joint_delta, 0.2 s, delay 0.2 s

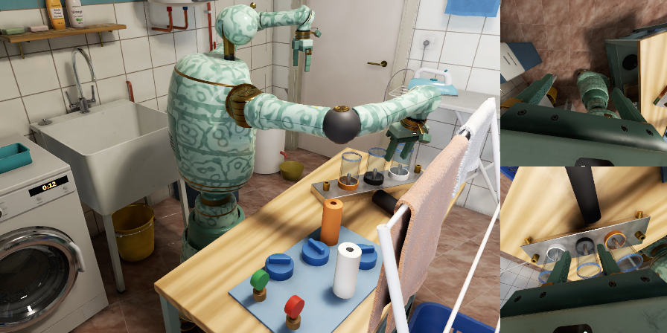R joints 109 65 -96 80 -110 113 -112, 510 -418 1022, -3 24 -97, -100 -1 3, 50. L joints 140 43 -111 93 160 -119 87, 484 246 1168, 0 0 -100, 0 -100 0, 110. Torso joints 297. Base. Camera -250 -1245 1539, 27 84 -47, 95 -31 -1

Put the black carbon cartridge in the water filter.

R421530486351569462279517 B500500500
